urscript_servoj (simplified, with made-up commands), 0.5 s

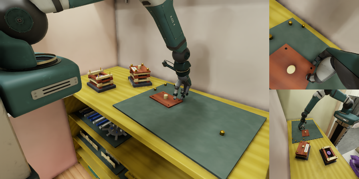R joints 21 63 81 18 0, 617 -202 35, -32 12 -94, 88 -34 -34, 23, tips 15 21 125, 15 74 126, 6 44 74. Torso joints 756. Base. Camera -106 -461 424, 72 55 -42, 60 -80 -1
servoj([0.3740, 1.1079, 1.4198, 0.3133, -0.0006])
rq_move(194)
set_thumb([0.015, 0.021, 0.125])
set_index([0.015, 0.074, 0.126])
set_middle([0.006, 0.044, 0.074])
set_torso([0.756])
set_base([0.000, 0.000, 0.0000])

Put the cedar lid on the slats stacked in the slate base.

servoj([0.4039, 0.9935, 1.7025, 0.1516, -0.0005])
set_thumb([0.015, 0.020, 0.125])
set_index([0.015, 0.073, 0.126])
set_base([0.000, 0.000, -0.0004])
